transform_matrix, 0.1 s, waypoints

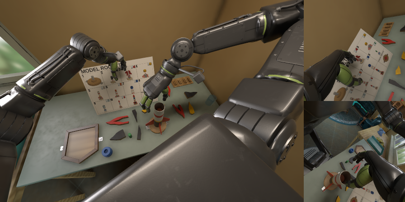R 281 -197 276, -2 -1 -100, 0 100 -1, 72, tips 15 3 125, 24 90 125, 6 90 125, -10 40 66, -22 39 60. L 536 -150 275, -1 0 -100, -62 78 1, 62, tips 15 -8 125, 24 -85 126, 7 -85 126, -10 -40 66, -22 -39 60. Base. Camera 82 -42 674, 46 -31 -83, -56 -83 0
right matrix: -1.000 0.004 -0.023 0.281 0.004 1.000 -0.008 -0.197 0.023 -0.008 -1.000 0.276; gripper: 0.072; thumb: 0.015 0.003 0.125; index: 0.024 0.090 0.125; middle: 0.006 0.090 0.125; ring: -0.010 0.040 0.066; little: -0.022 0.039 0.060
left matrix: -0.783 -0.622 -0.006 0.536 -0.622 0.783 0.002 -0.150 0.004 0.005 -1.000 0.275; gripper: 0.062; thumb: 0.015 -0.008 0.125; index: 0.024 -0.085 0.126; middle: 0.007 -0.085 0.126; ring: -0.010 -0.040 0.066; little: -0.022 -0.039 0.060
base: 0.000 0.000 0.000

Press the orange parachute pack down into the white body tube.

right matrix: -1.000 0.004 -0.016 0.281 0.003 0.999 0.051 -0.192 0.016 0.051 -0.999 0.276; gripper: 0.096; thumb: 0.016 -0.012 0.123; index: 0.024 0.106 0.124; middle: 0.006 0.106 0.125; little: -0.021 0.039 0.060
left matrix: -0.783 -0.622 -0.006 0.536 -0.622 0.783 0.000 -0.150 0.005 0.004 -1.000 0.275; index: 0.024 -0.086 0.126; middle: 0.007 -0.086 0.126; little: -0.021 -0.039 0.059
base: 0.000 -0.001 0.000
